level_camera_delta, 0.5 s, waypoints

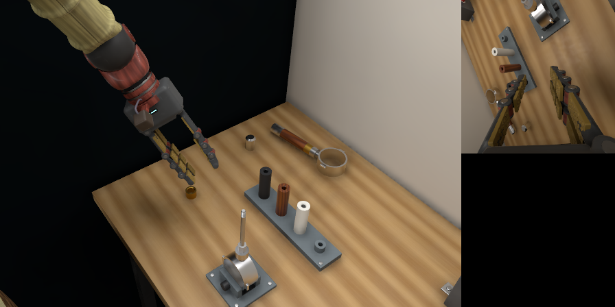R -58 633 639, 51 85 -14, -86 49 -15, 42. Base. Camera 805, 0 69 73, 100 0 0

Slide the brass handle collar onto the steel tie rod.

R475552549452386493500 B500500500
